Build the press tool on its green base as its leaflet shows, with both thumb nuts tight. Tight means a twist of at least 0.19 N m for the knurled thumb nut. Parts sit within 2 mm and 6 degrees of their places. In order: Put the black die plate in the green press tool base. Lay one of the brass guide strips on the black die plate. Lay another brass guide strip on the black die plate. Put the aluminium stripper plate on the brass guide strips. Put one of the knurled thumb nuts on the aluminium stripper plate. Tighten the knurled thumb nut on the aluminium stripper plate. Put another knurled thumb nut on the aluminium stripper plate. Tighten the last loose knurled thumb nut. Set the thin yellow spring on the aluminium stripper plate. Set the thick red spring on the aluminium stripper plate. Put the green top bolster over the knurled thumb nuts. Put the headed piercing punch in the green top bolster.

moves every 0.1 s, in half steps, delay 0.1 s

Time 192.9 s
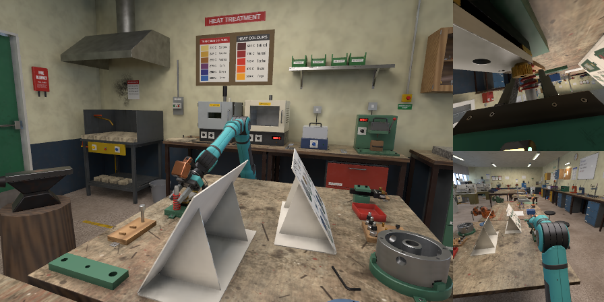C509 R449594504450558436579500439041

R516448523
R522426531
R526410540
R523406546
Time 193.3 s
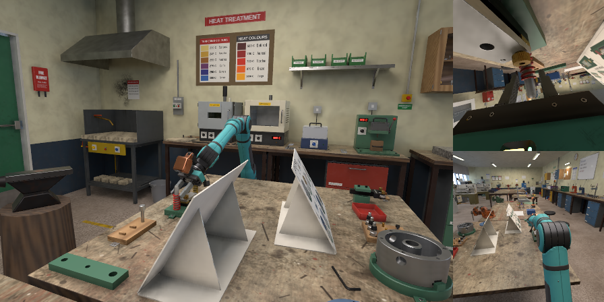C509 R452586507450558436579501439041

R514418545
R505438539
R499464528
R498480517
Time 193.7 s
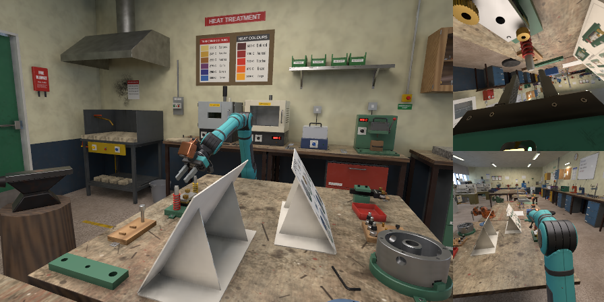C509 R454573514450558436579500439041

hold
hold
hold
hold
B501497501
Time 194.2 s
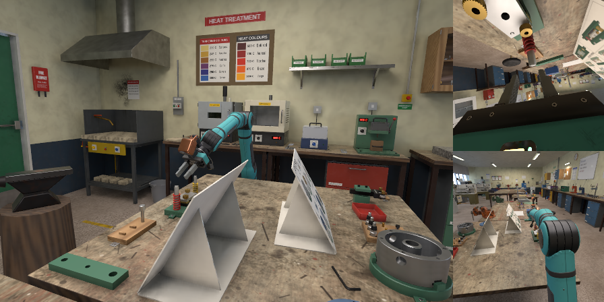C509 R454572515450558436579500439041

B502490504
B505481507
B507472510
B509464513
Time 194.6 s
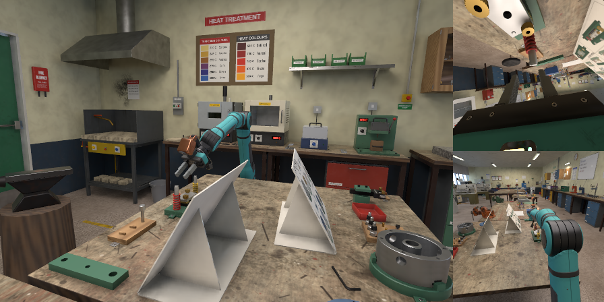C509 R452571516451558435580501440041

B511457516
B513451519
B514445521
B515439523
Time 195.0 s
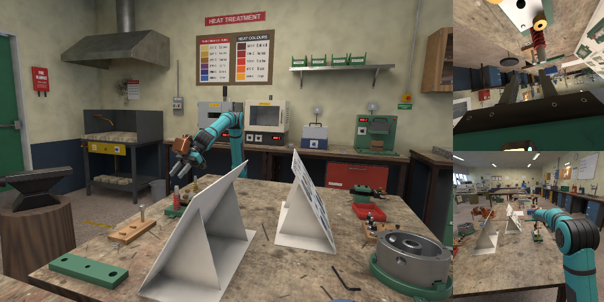C509 R445572517454558433583501444041

B517434524
B519430526
B519428527
B520426528
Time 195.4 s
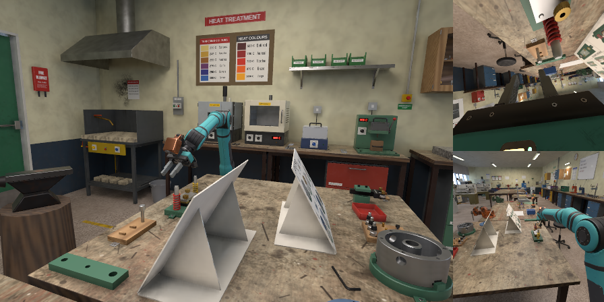C509 R436572519459558430587500450041

B520424528
B520424528
B520425528
B519427527
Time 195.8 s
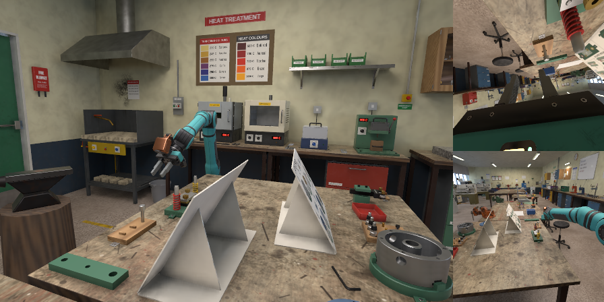C509 R426572520464558427590500456041

B519429527
B518432525
B517437524
B515442521
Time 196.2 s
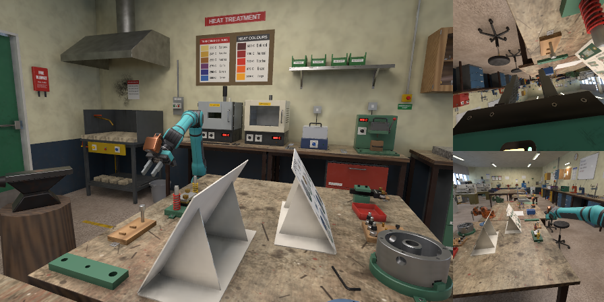C509 R414572520470558424593500463041

B513448520
B511454517
B510462515
B508469511
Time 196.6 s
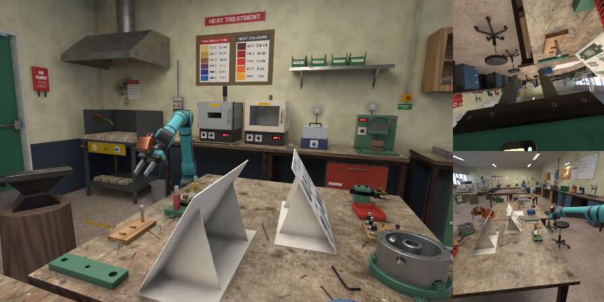C509 R408571520474558423595500468041

B506477508
B503485505
B502494503
B504497502
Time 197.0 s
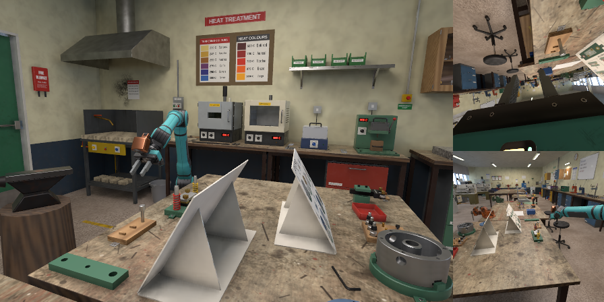C509 R405571520475558423595500470041

B510496503
B518492506
B527488508
B534485511
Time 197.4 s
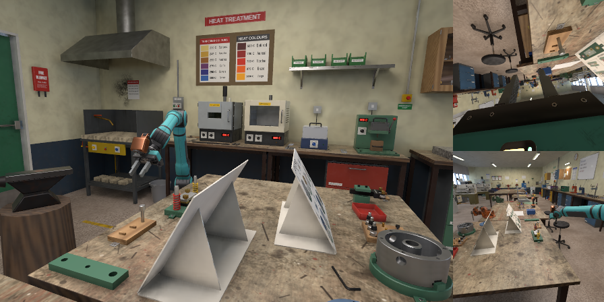C509 R405572514476558422596501471041

B541482513
B547479515
B554477517
B559475518
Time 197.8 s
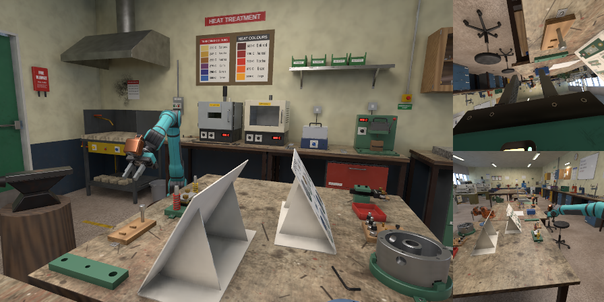C509 R403571498479558421597500475041

B563473520
B566471521
B569470522
B570470522
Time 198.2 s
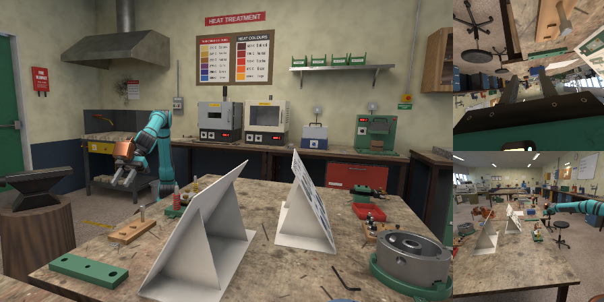C509 R402571478483558420598500480041

B571469522
B571469522
B570470522
B567471521
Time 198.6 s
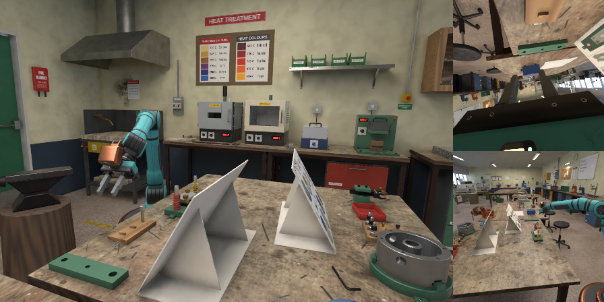C509 R402572450489558420599500486041

B564472520
B560474519
B555476517
B549479516
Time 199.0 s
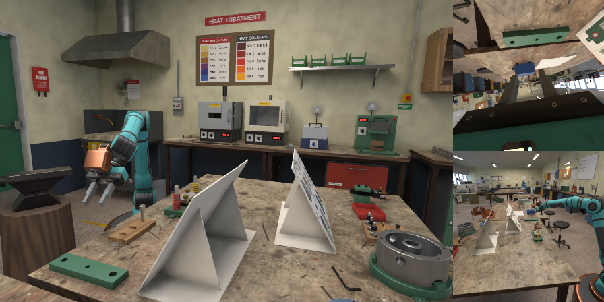C509 R404572431493558419600500491041

B543481514
B537484512
B529487509
B521490506
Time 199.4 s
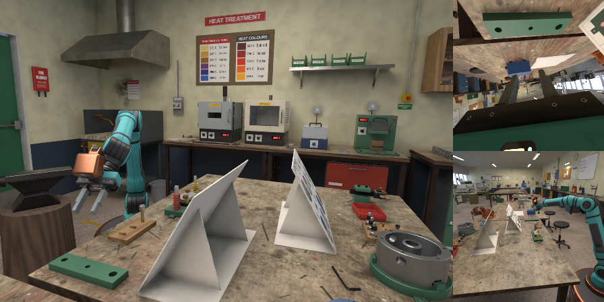C509 R405572416495558419600500495041

B513494504
hold
hold
hold
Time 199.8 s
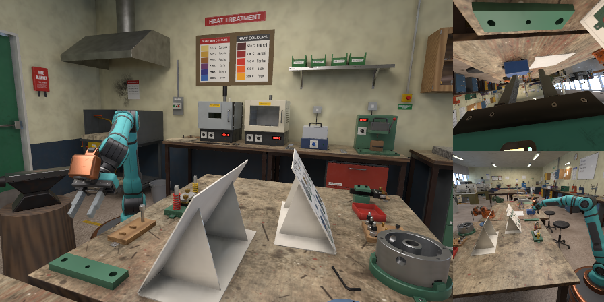C509 R406571412496558419600500496041

hold
hold
hold
hold
R498500500500494500539
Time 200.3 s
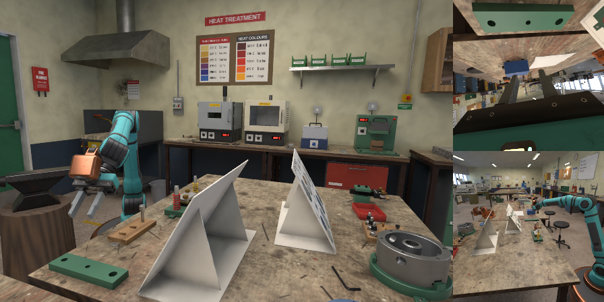C509 R406572412496558419600500496041

R500504500502488500500
R500510498502476500500
R500514496502468500500
R500516496502462500500
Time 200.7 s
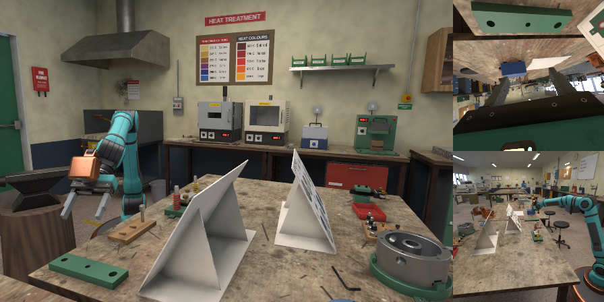C509 R406573412505559420600501507080

R500516496502460498500
R500518496502460498500
R501518496502458500500
R499518496502458500500
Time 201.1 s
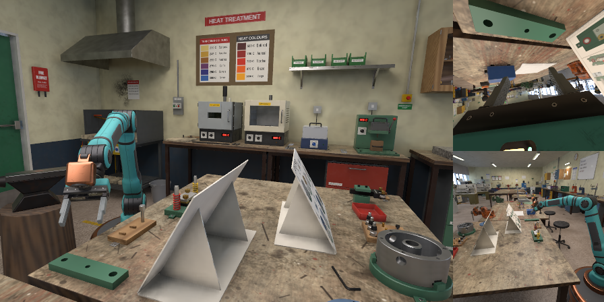C509 R406577411521560423596500527080

R501518496504456501500
R501518498504454501500
R501520498504454502500
R501522498502454501500
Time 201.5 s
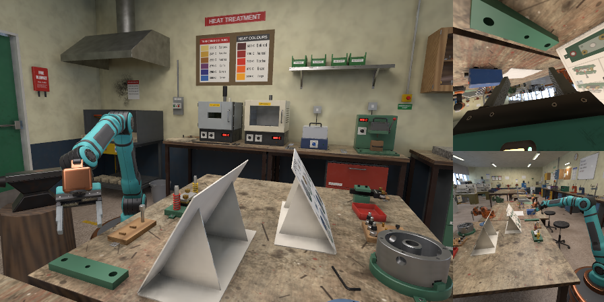C509 R407581410541563434585501553080

R500520500503454499500
R500520500503454500500
R497522500503454500500
R499520499501454501500
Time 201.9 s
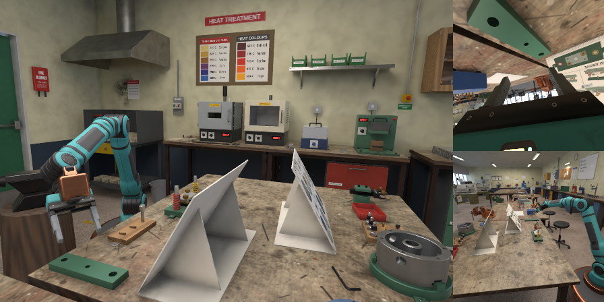C509 R407584409555563446570500571080

R497522500501454501500
R500526500501454502500
R502532499502454503500
R508542498502460503500
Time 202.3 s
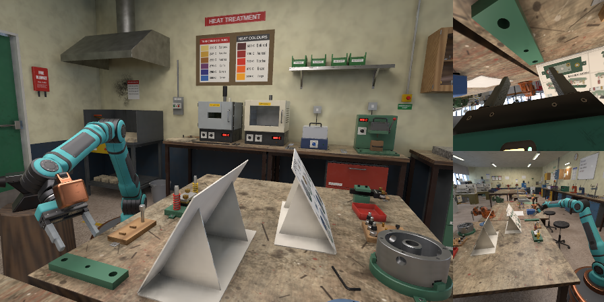C509 R407589409567564462549500587080

R512546496503470501500
R510538498502482499500
R506520500
hold
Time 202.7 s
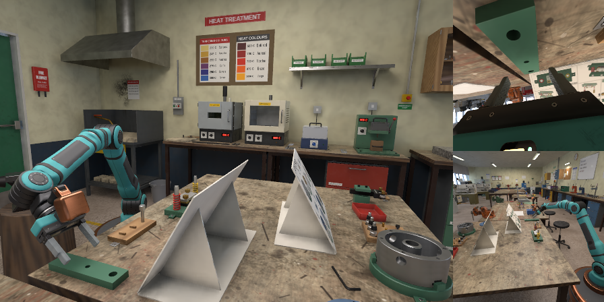C509 R408597408571565475533500594080

R501498502
hold
hold
hold
hold
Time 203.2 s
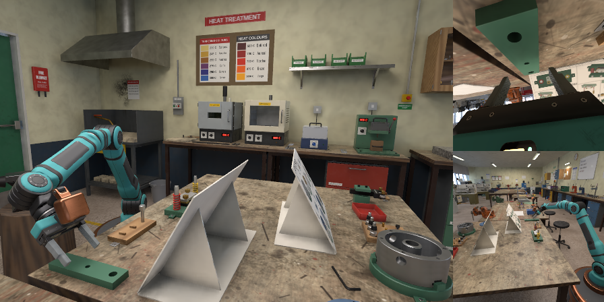C509 R409597408572565475533499594080

R501498502
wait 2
R507508502
R513520500498500501500
R518536498
R521546493
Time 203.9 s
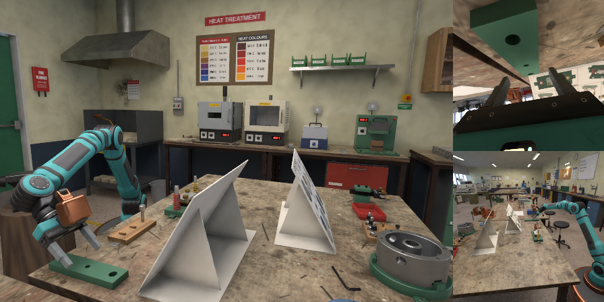C509 R410600408571565475533500594080

R517542494
R516532497
R508518499
R505506502
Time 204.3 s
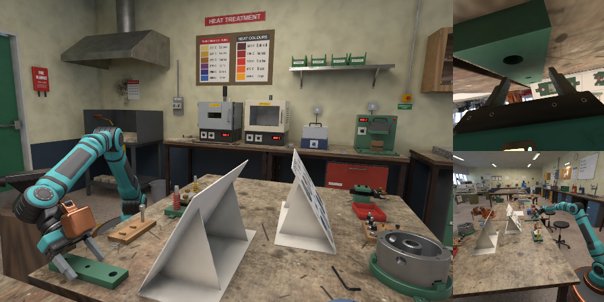C509 R413606407571565475533500594080

R503502501
hold
hold
hold
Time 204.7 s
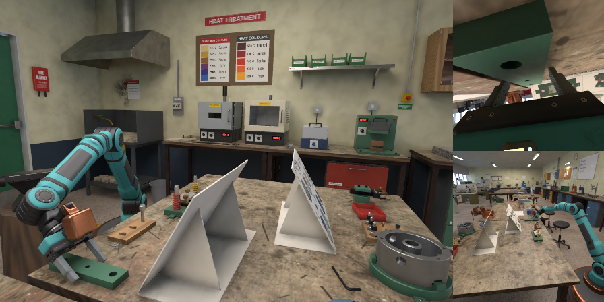C509 R414607407571565475533500594080

R499496503500500500460
R499496503500500500460
R499496503500500500460
R498496501500500500460
R499496503500500500490
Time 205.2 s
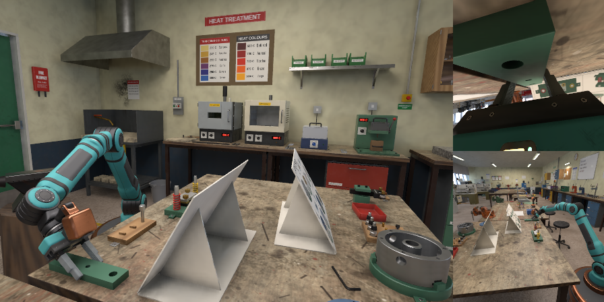C509 R413607407571565475533500594056

R499496503500500500490
R499496503500500500490
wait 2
R501480502
R502462506500502500500
R509430525500508500500
R518400551500516500500
R525382578497528499500
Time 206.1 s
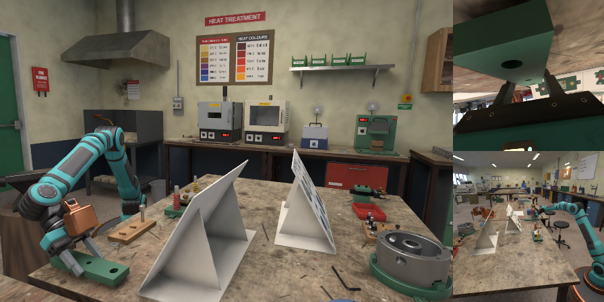C509 R415601409570566472537500593056

R531388595497534499500
R536404604499540498500
R540418610499540498500
R542426613499542498500
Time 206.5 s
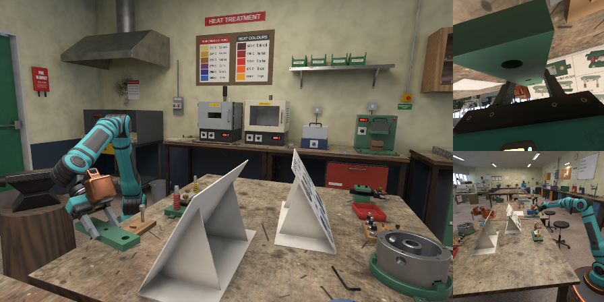C509 R421585425561566457557500582056

R542430617499542498500
R542438620499544498500
R542444621499544499500
R541454619499542499500
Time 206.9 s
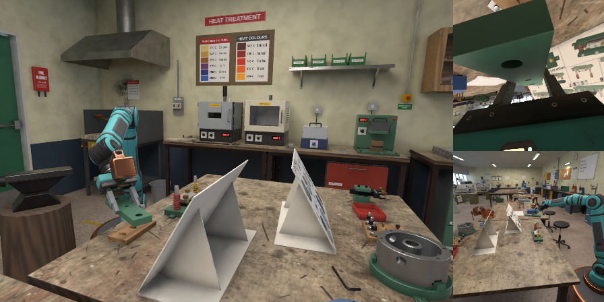C509 R429576445548566442577501564056

R542462616498540499500
R539470610498538499500
R536478604500536500500
R536480600500534500500
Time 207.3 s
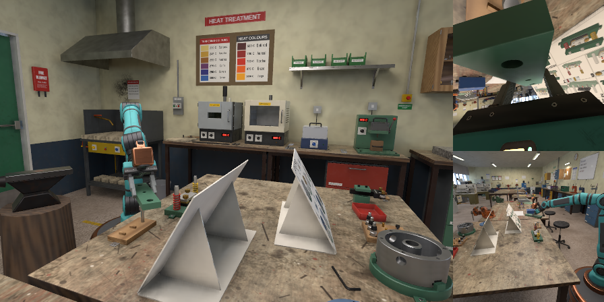C509 R435573461534566433589501546056

R536482600499534497500
R538482605499536497500
R538482612498540499500
R539480618498542499500
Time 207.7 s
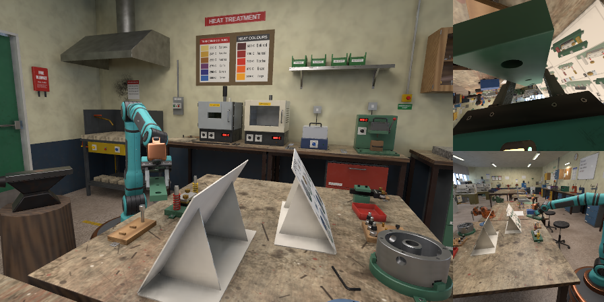C509 R442571480517566427597500523056

R542480625498544500500
R543476629498546500500
R545478631500546500500
R546480631498546500500
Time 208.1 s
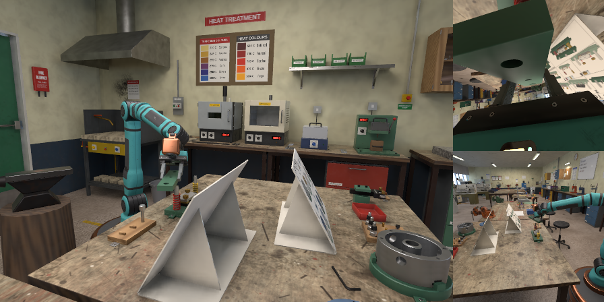C509 R449569501496566425600501495056

R546484630498546500500
R539500614498540500500
R531518592500532500500
R519524557500520500500
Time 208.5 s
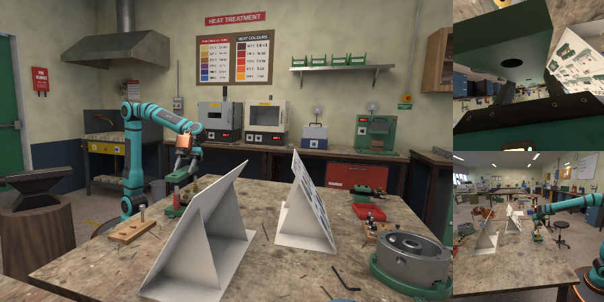C509 R456570521478565428596500471056

R509516529
hold
hold
hold
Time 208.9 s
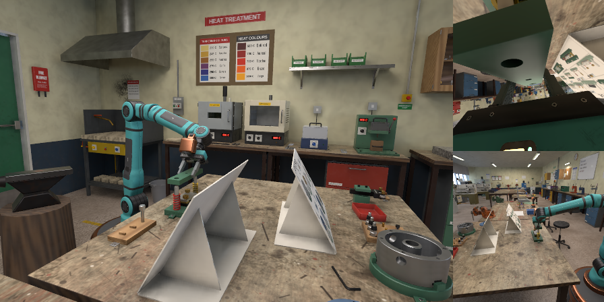C509 R457573524475566429594500467056

R499490504
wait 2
R499494503
R499498503
R499502503
R499502503498502501500
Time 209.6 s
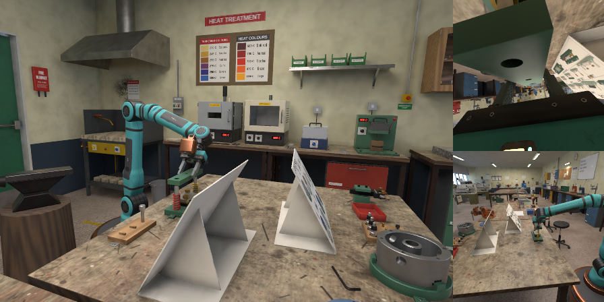C509 R458574524475566429594500467056

R499502503
R499504504
R499504504
R498504505
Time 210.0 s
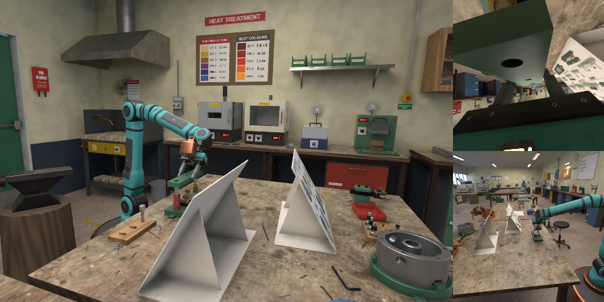C509 R458576524474566429594500466056

R498506505
R498510505
R499518504498500501500
R499522504
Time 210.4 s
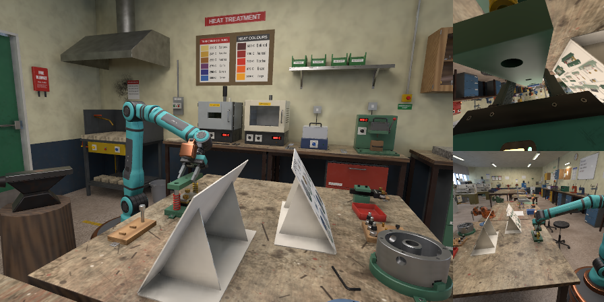C509 R457579524474566429594500466056

R499520504
R498516505
R499508504
R499502504
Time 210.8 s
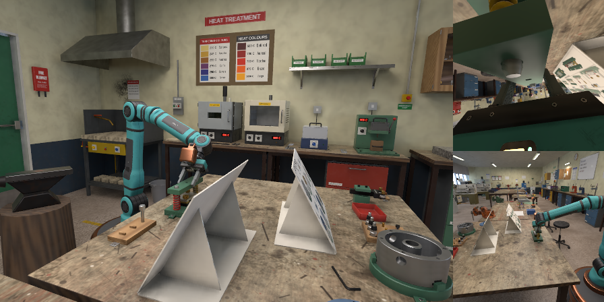C509 R457584524474565429594500466056

hold
hold
R499500503500500500510
hold
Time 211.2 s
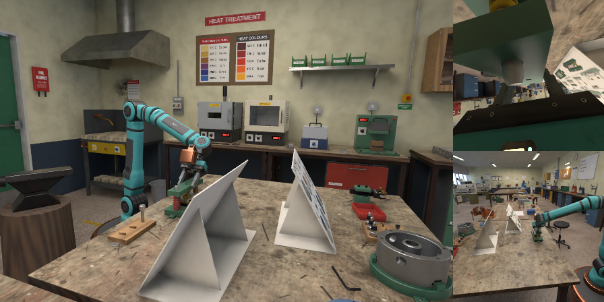C509 R457585524474565429594500466056

hold
hold
hold
hold
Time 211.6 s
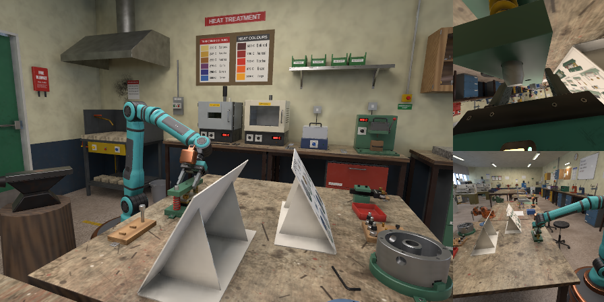C509 R458585524474565429594500466066

hold
hold
R496498501
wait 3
R499482509
R501466515
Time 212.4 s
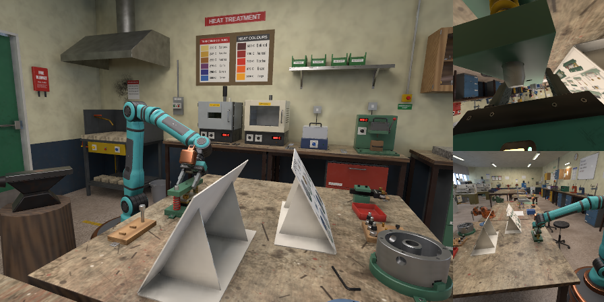C509 R457585524474565429594500466066

R500444517500498500500
R493432509498494501500
R467436478496486501500
R443450445494476502500
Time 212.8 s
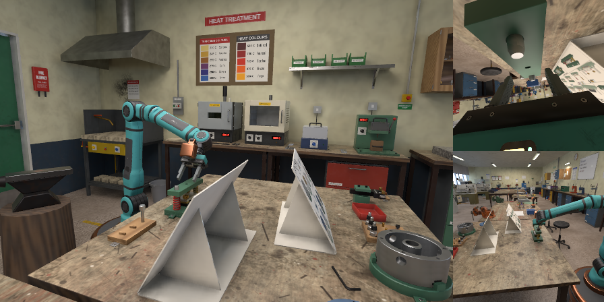C509 R457577526476565428595501468066

R423468418494470500500
R418478407494468500480
R414486403492468500500
R415488402492468501500
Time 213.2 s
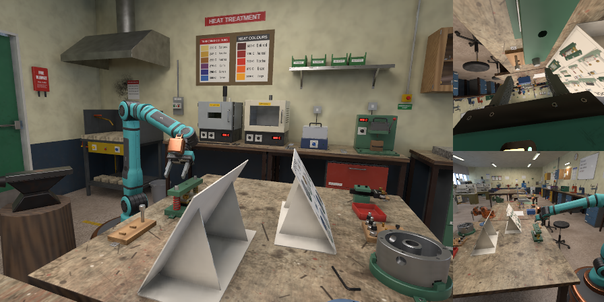C509 R445572512488563423599500484054

R416492400492468501500
R419496401492470501500
R424512401492472498500
R434530404492476498500
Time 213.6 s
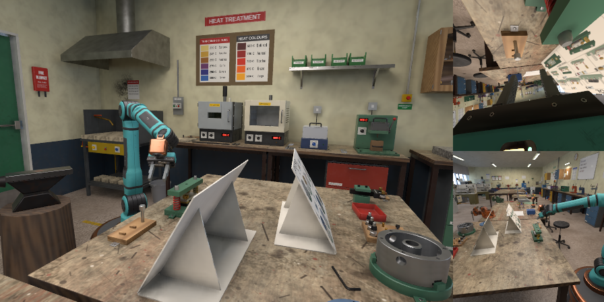C509 R432571495501560420600501502046

R454546418494482500500
R473550438496488500500
R488540464
R494522485
